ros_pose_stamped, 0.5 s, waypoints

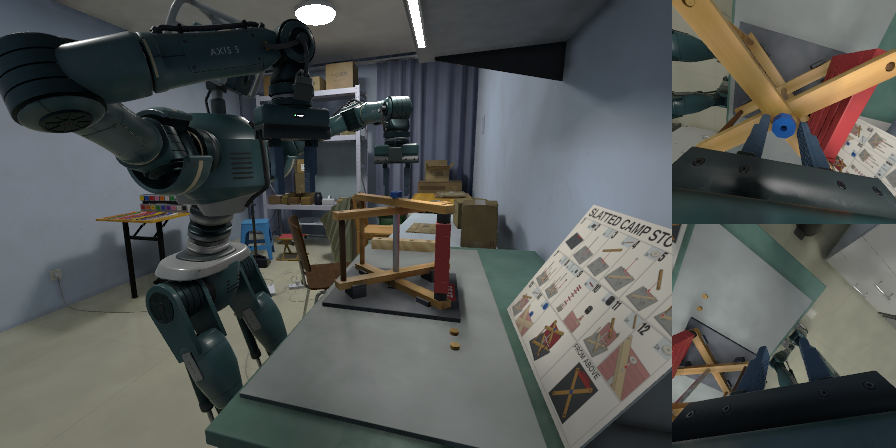R 377 -283 335, -1 -1 -100, -65 -76 1, 43. L 488 102 288, 0 -1 -100, 100 2 0, 39. Base. Camera 607 -764 375, -31 93 -19, 95 31 -3
right_pose: {position: {x: 0.3770, y: -0.2831, z: 0.3347}, orientation: {x: 0.938, y: -0.346, z: -0.001, w: 0.007}}
right_gripper: {position: 0.0426}
left_pose: {position: {x: 0.4880, y: 0.1017, z: 0.2881}, orientation: {x: 0.700, y: 0.714, z: -0.002, w: 0.003}}
left_gripper: {position: 0.0386}
base: {forward: 0.0000, left: 0.0000, turn_left: 0.000}

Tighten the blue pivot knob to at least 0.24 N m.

right_pose: {position: {x: 0.3769, y: -0.2830, z: 0.3347}, orientation: {x: 0.938, y: -0.346, z: -0.001, w: 0.007}}
left_pose: {position: {x: 0.4880, y: 0.1016, z: 0.2880}, orientation: {x: 0.689, y: 0.724, z: -0.003, w: 0.002}}
left_gripper: {position: 0.0018}
